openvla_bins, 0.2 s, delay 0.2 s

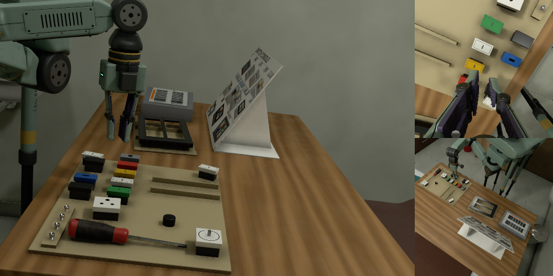R -189 -14 1078, -14 94 30, -90 1 -44, 16. Base. Camera 454, 14 -95 -29

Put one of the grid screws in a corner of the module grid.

115 142 88 129 122 126 35 128 128 128
